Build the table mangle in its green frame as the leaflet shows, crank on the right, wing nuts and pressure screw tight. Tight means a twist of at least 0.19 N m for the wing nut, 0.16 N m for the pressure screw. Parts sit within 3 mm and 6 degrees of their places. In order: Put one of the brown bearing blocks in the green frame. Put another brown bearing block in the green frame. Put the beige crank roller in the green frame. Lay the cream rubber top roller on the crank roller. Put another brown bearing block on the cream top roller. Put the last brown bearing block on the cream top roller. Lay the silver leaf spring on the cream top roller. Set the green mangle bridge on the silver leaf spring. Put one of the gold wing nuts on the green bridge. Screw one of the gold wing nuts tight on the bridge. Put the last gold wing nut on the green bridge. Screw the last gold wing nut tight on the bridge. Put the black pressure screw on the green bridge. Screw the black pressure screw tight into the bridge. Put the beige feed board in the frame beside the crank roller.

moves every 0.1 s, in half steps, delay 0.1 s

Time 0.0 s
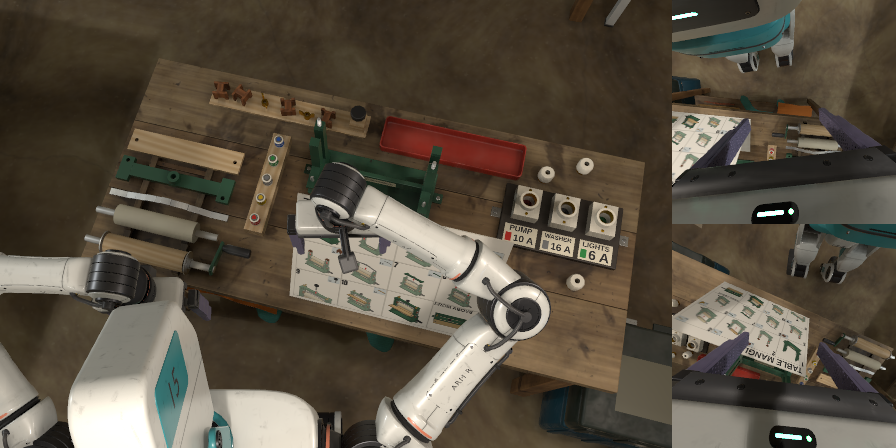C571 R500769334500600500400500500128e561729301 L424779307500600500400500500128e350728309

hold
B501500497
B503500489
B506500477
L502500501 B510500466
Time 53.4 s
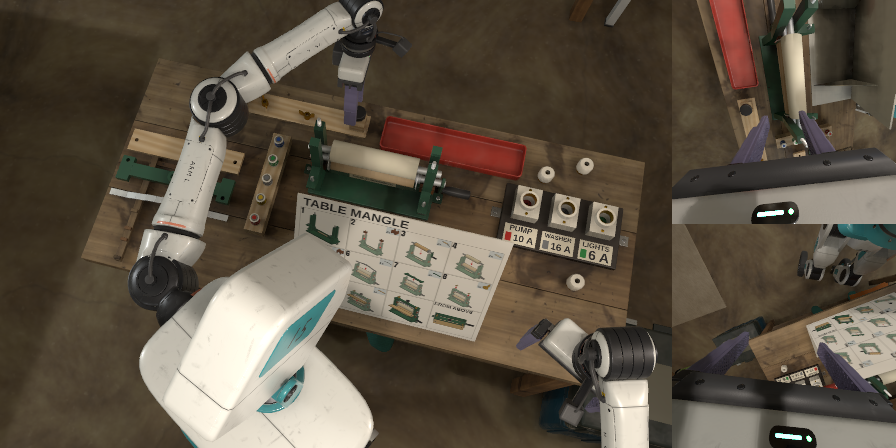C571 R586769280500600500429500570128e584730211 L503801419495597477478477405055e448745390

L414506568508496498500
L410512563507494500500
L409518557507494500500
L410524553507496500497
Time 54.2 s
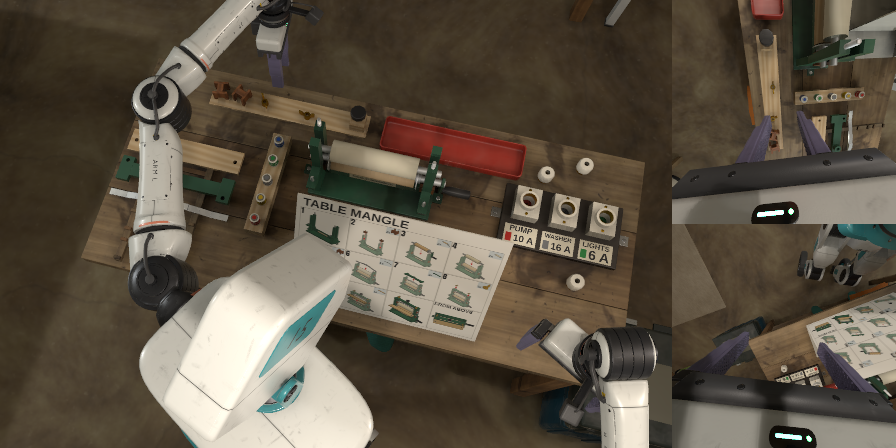C571 R586769280500600500429500570128e584730211 L464809445497599488485488402048e422749393

R500500500 L410544539508494498500
L413546538508494498497
L412552535507496500500
L413556534507496500500
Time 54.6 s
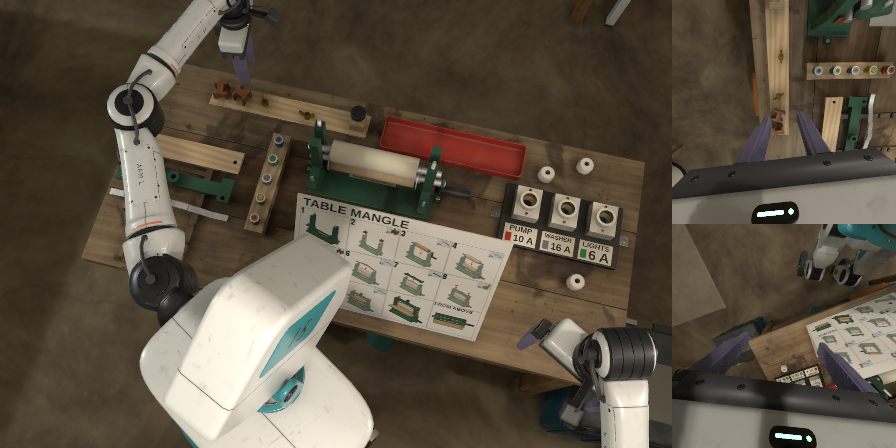C571 R586769280500600500429500570128e584730211 L444819453499600494488494401048e410752391

L420560531508496498500
L427562526508496498500
L449554519506496499500
L471544512
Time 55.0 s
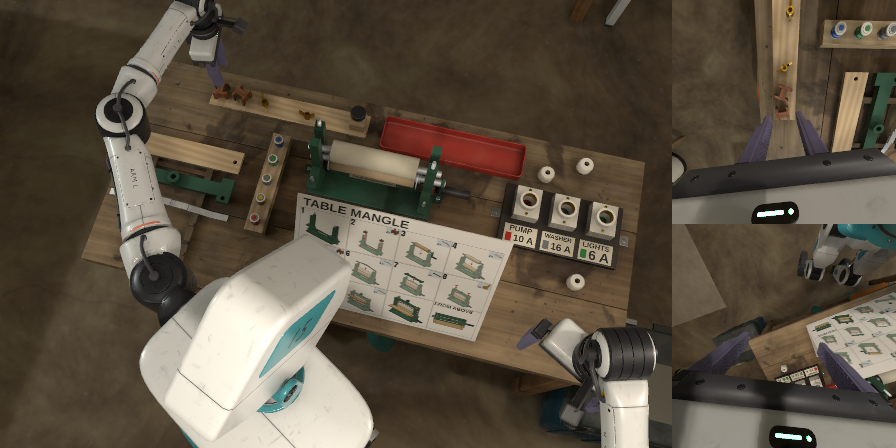C571 R586769280500600500429500570128e584730211 L427833459500600499491499400045e403757389

L487534506
L496526502
L499514502
hold
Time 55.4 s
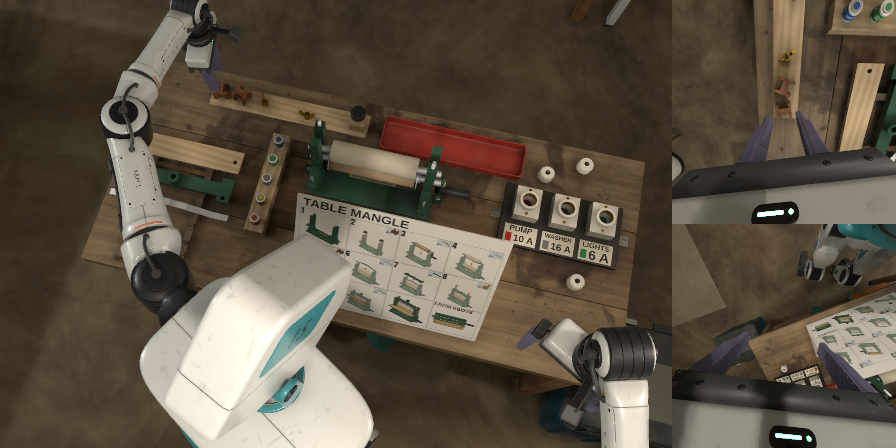C571 R586769280500600500429500570128e584730211 L424840460500600500492500400045e403760389

L500500500
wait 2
L500516500
L503532499
L503540499
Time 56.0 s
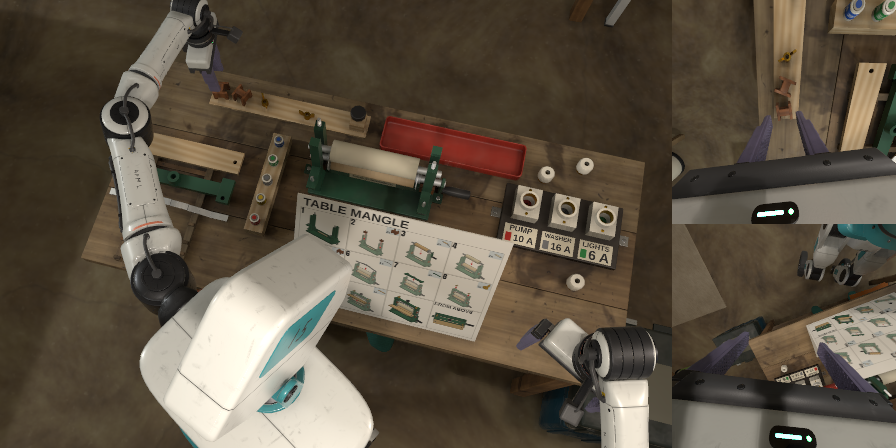C571 R586769280500600500429500570128e584730211 L424841460500600500492500400045e404761389

L500538500
L500532500
L500522500
L500512500
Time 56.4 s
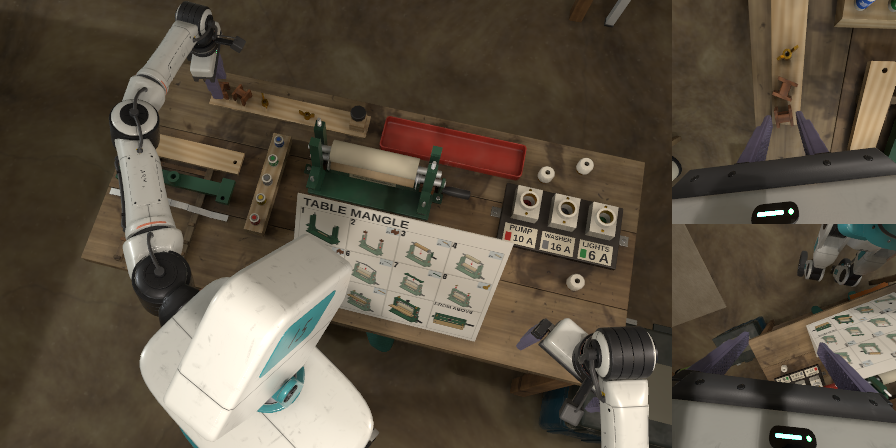C571 R586769280500600500429500570128e584730211 L424849460500600500492500400045e406764390

hold
hold
L500500500502502501460
L500500500502502501460
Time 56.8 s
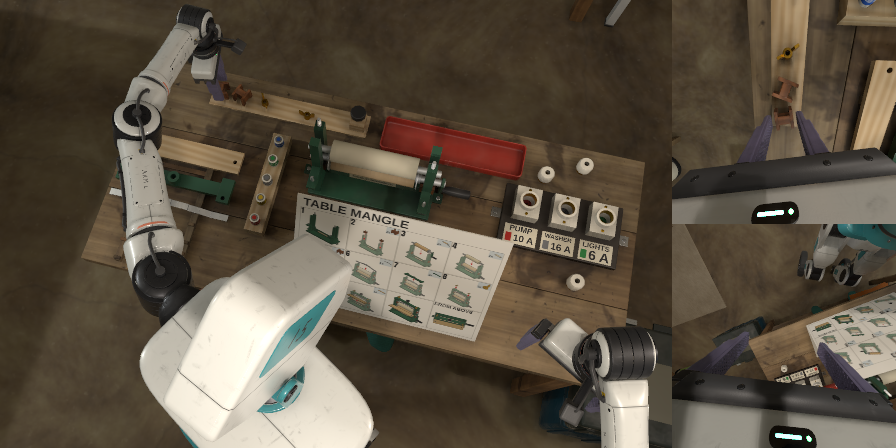C571 R586769280500600500429500570128e584730211 L424851460500600500492500400045e407765390

L500500500500500500460
hold
L500500500500500500460
hold
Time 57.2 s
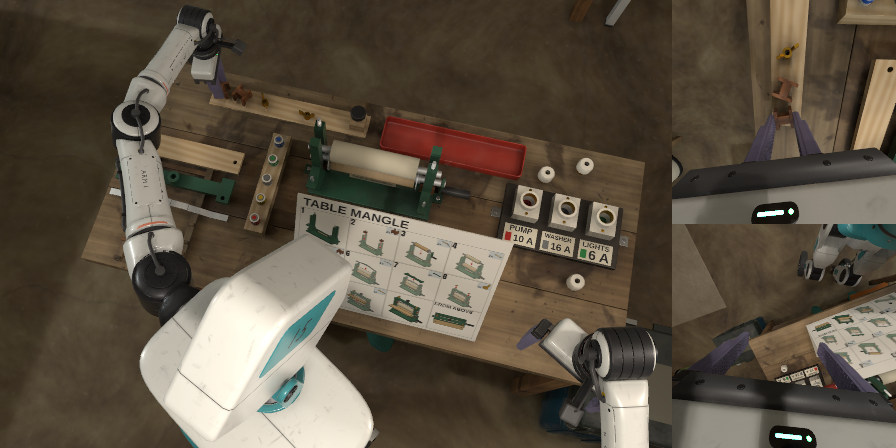C571 R586769280500600500429500570128e584730211 L424851460500600500491500400032e406765390

hold
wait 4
L500476500
L506450499500498500500
L524434497500492500500
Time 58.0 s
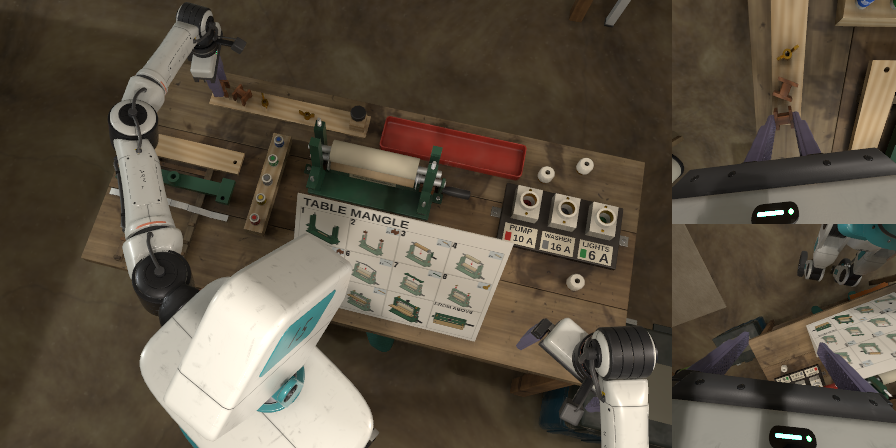C571 R586769280500600500429500570128e584730211 L424847461500600501492501400032e405764390

L548430493498486499500
L564428490497482501500
L574426486499478502500
L580426481500474500500
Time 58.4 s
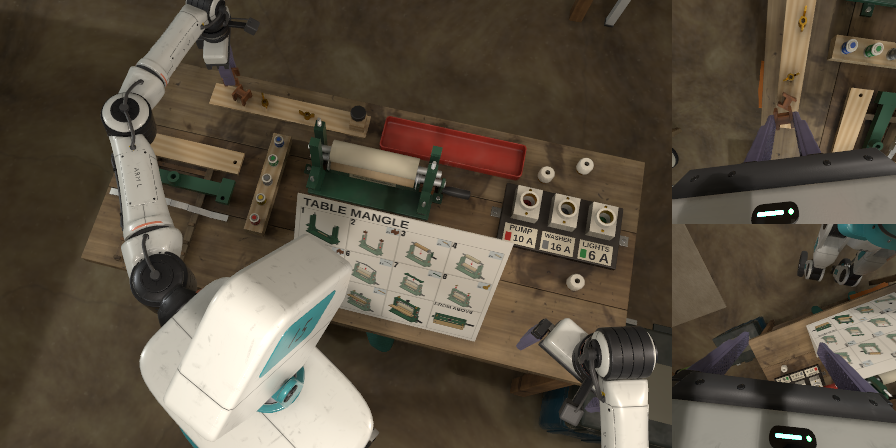C571 R586769280500600500429500570128e584730211 L436832459500600500503500400032e405758390

L580430476500472500500
L581436472500472500500e526468505
L583438469500470500500
L585442465498470499500
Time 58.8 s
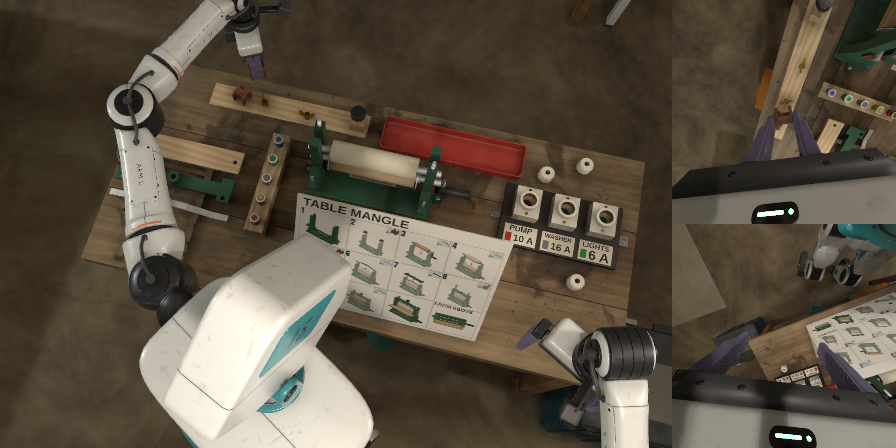C571 R586769280500600500429500570128e584730211 L453816453499600501525501403032e410752391

L586446461498470499500
L586450456498472499500
L587452455500472500500
L587456452500470500500
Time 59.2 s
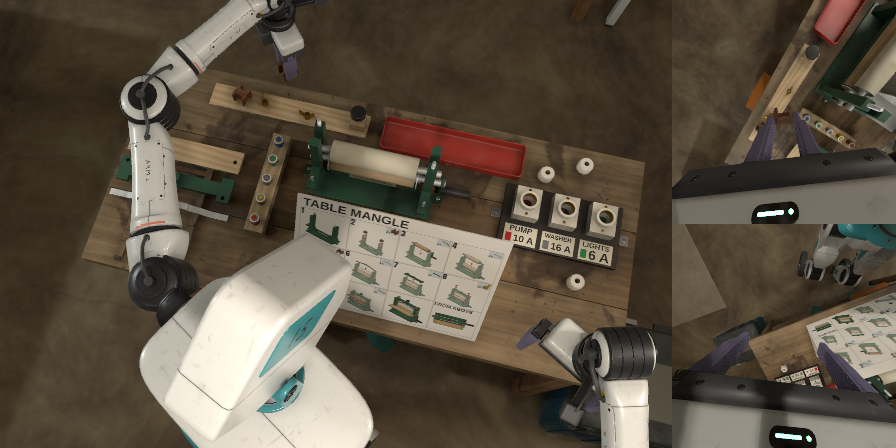C571 R586769280500600500429500570128e584730211 L473804444500600500546500411032e418746392

L586460449500470500500
L589466446498472499500
L588468443498472499500
L588470443500470500500
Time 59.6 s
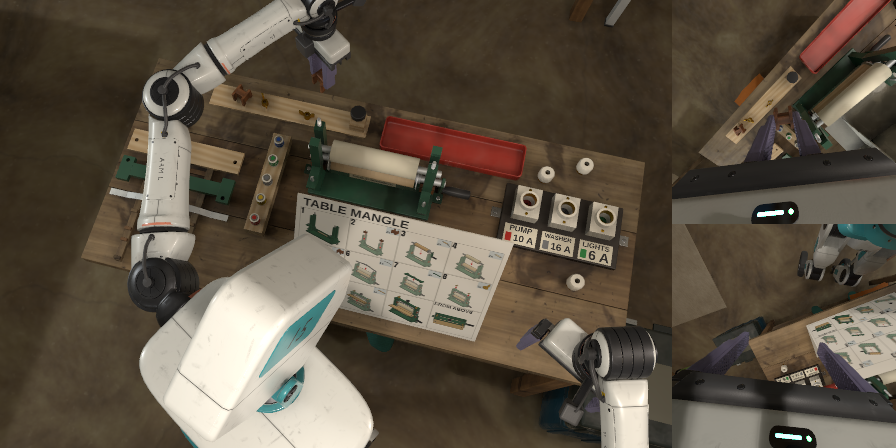C571 R586769280500600500429500570128e584730211 L492796433500600500564500423032e429742392

L586474442500470500500
L586478439501470498500
L587482438501470498500
L586486435498472499500
